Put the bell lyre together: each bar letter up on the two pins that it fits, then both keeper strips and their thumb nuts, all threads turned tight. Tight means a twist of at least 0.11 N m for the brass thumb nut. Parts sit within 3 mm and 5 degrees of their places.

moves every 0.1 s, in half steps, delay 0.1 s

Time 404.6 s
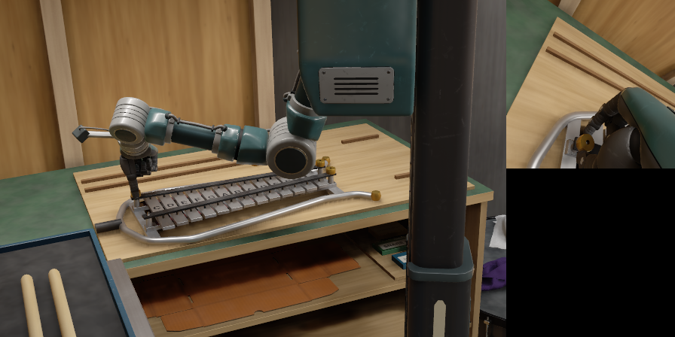C521 R427657626500600502490498599011t514529624i516564625m507545562r490543556l478542551e512625595

Rt501496500i499505500m500499506r500500503l500500503
Rt501498500i499503500r500499504l500499504
Rm500500506r500497505l501497504
Rm500500506r500498506l501498505
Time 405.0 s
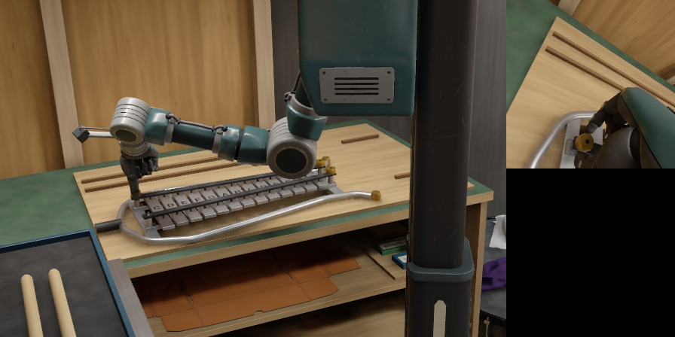C521 R427657626500600502490498599016t515525624i515568625m507544569r490541560l478540555e512625595

Rm500500505
R501496498
R504482500m500500502r500500502l500500502
R509466505
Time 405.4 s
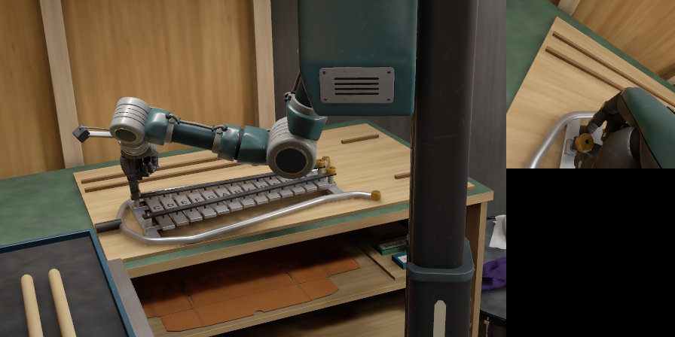C521 R427657626500600502490498599016t515525624i515568625m507544573r490541565l478539559e512625595

R528460527500494500500
R550468549500486500500
R571482572500466500500e594496569
R579492578500448500500e622484584
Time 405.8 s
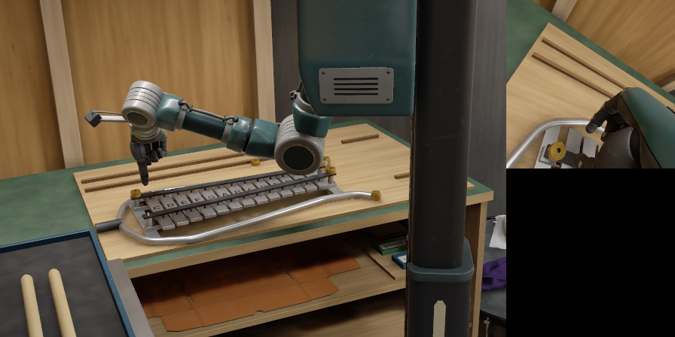C521 R434650633499600502483498599016t515525624i515568625m507543574r490540566l478539560e517625599

R582498581500436500500e637470591
R578498576500432500500
R576498575500430500500
R576498575500428500500
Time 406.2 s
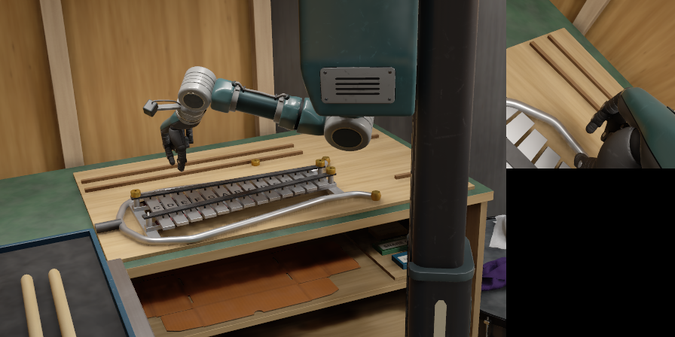C521 R452650651499600501437499578016t515525624i515568625m507543574r490540566l478539560e549616620

R577500577500430500500
R575498576499430502500
R575498574499434502500
R571498572499436502500
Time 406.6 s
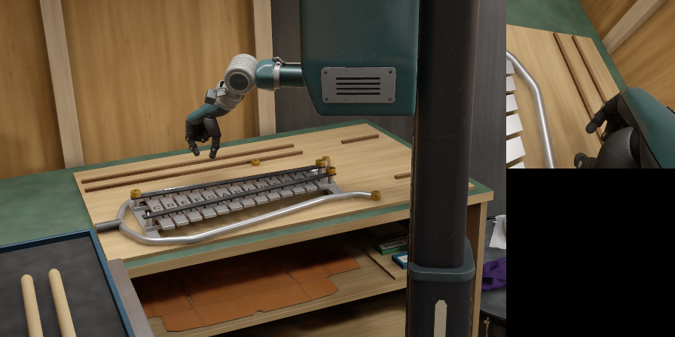C521 R465650664499600500410499544016t515525624i515568625m507543574r490540566l478539560e565601632

R568500569500440500500e527420540
R563498569500442500500e506454525
R566500568500440500500e488488512
R571502572500436500500
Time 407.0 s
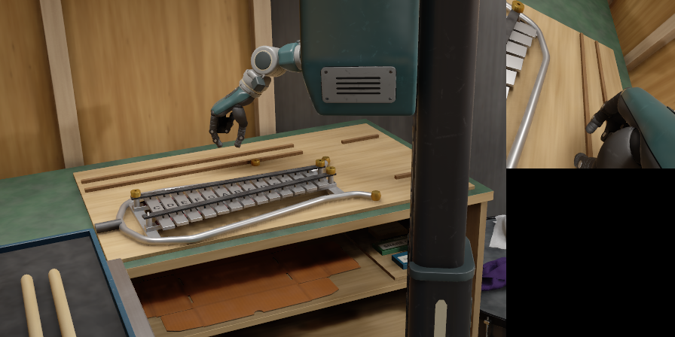C521 R478650679499600500400499504016t515525624i515568625m507543574r490540566l478539560e572584640

R568516565499440502500
R555540555499454502500
R537558535500470500500
R518556513
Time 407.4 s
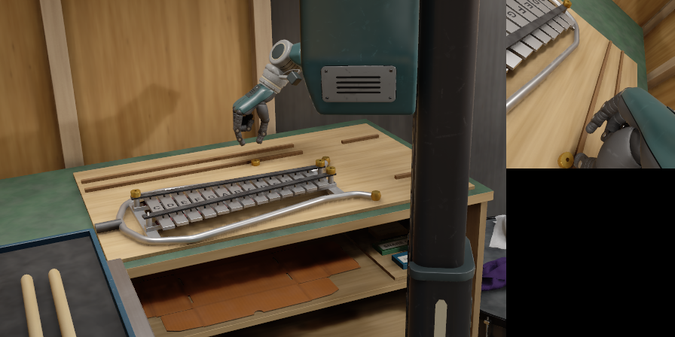C521 R491655692497600498405497469016t515525624i515568625m507543574r490540566l478539560e565586643

R505538499
R502518497
hold
hold
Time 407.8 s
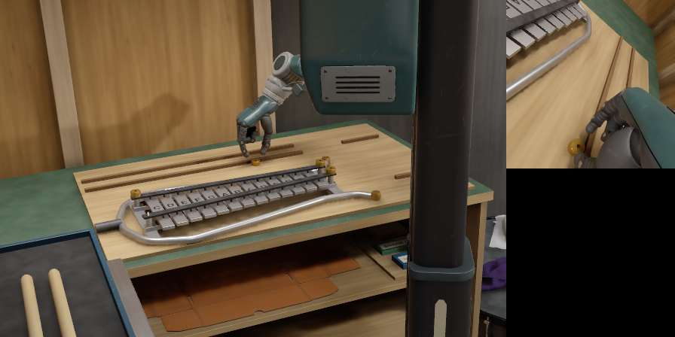C521 R492662693498600498406497465016t515525624i515568625m507543574r490540566l478539560e560589643

hold
R502500497
R502506497
R502510497
R502510497
R502510497
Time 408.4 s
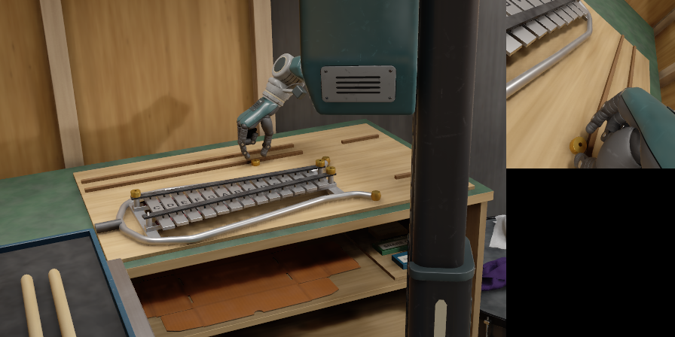C521 R492664693498600498406497465016t515525624i515568625m507543574r490540566l478539560e559590643

R502510497
R499510497
R499510497
R502510497
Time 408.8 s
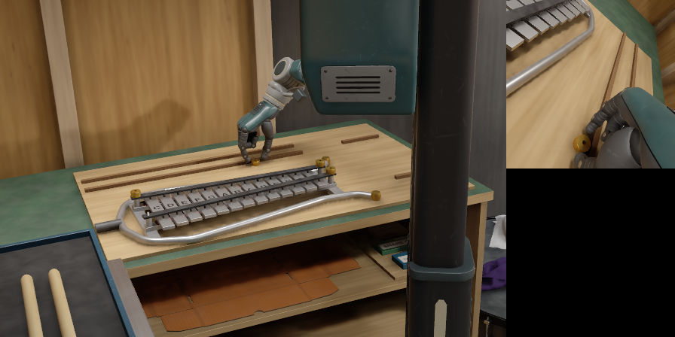C521 R492666693498600498406497465016t515525624i515568625m507543574r490540566l478539560e558591642

R502508497
R502508497
R502498497
hold
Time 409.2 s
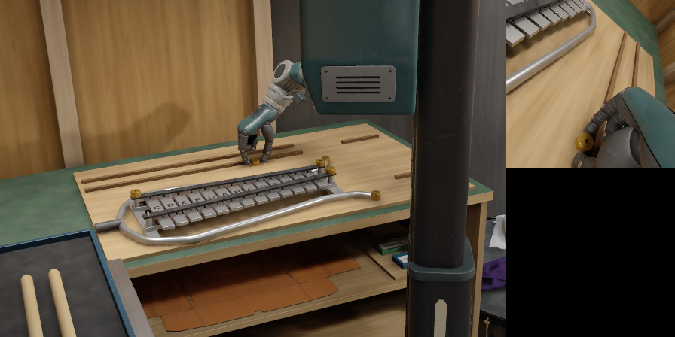C521 R492668693498600499406497465016t515525624i515568625m507543574r490540566l478539560e557592642

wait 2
R500498496
hold
Rt500502500i500499500
R499496495t500505500i500496500
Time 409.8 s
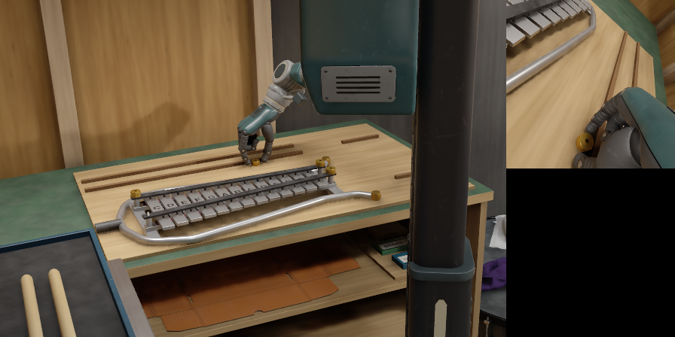C521 R492668693498600499406498465016t515525624i515568625m507543574r490540566l478539560e557592642

R497496493
Rt500504500i500496500
Rt500504500i500496500
Rt500499500i500496500
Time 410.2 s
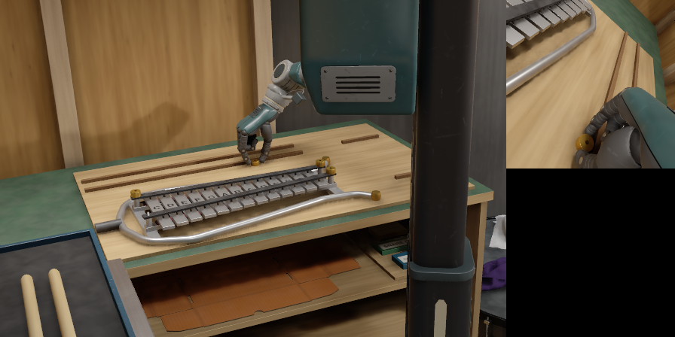C521 R492667693498600499406497465009t515530624i515564625m507544574r490540566l478539560e557592642

Rt500502499i500498499
Rt501508498i501493498m500500498r500500498l501500498
Rt502514496i502489496m500500497r500500497
Rt501514496i502488496m500500497l501500497
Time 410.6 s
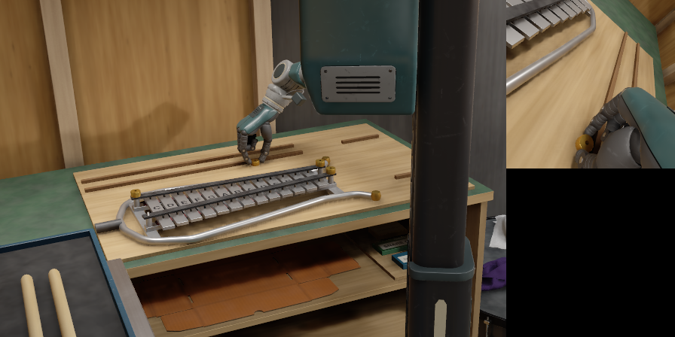C521 R492667693498600499406497465008t515530624i515563625m507544573r490540565l479539559e557592642

Rt501513496i502487496m500500497r500500497
Rm500500497r500500497l501500497
R502490497m500500497r500500497
R502474497m500500497r500500497l500500498
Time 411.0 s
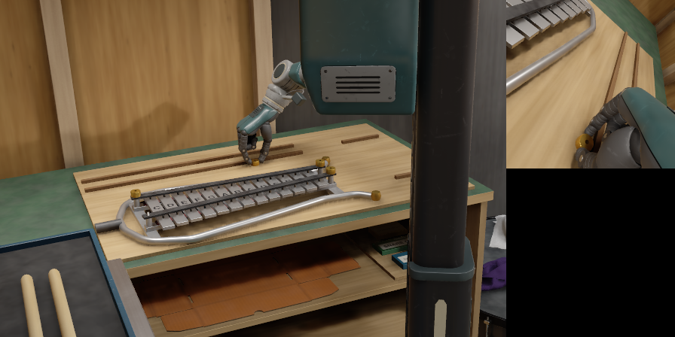C521 R492667693498600498406497465007t516532624i516562625m507544569r490540561l479539556e557592642

R500452496500496500500m500500497r500501497l500500498
R498428492500492500500
R487420476500484500500t500512496m500500497r500501498l500501498
R471432445500468500500
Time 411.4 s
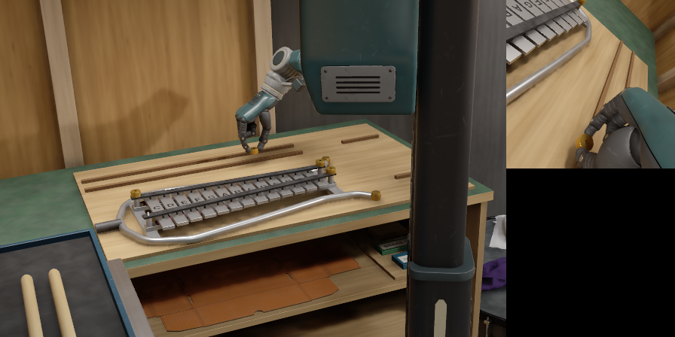C521 R491655691498600498408497460007t516532624i516562625m507544566r490541558l479540553e562586644

R454456418500454500500e492480514
R444478403500442500500m500501498r499501499l500501499
R440492398500438500500
R439498397500434500500
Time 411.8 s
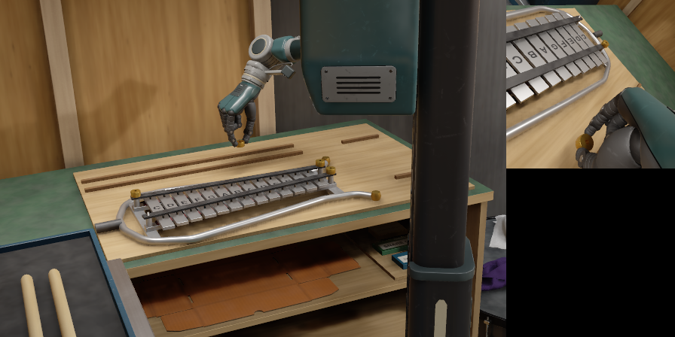C521 R482649676498600498425498434007t515532624i515562625m507545563r490542557l478541552e561583646

R440498395500434500500t500512497r500501499l500501499
R441498396498434499500
R441498396498436499500
R440498398500436500500
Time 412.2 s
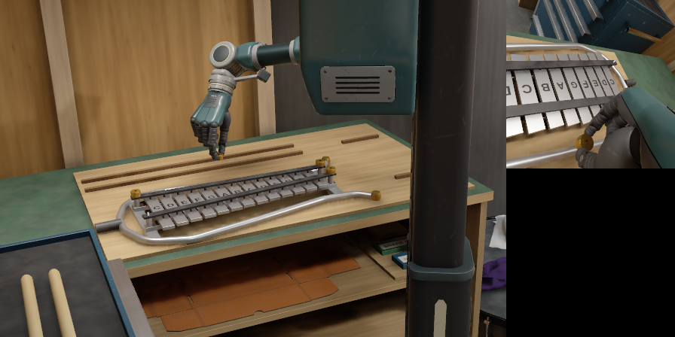C521 R468649653500600498467498405007t515531624i515562625m507545563r490543556l478542551e545587647

R440498395499436502500
R441498396499436502500
R441498396498436499500
R441498396500436500500
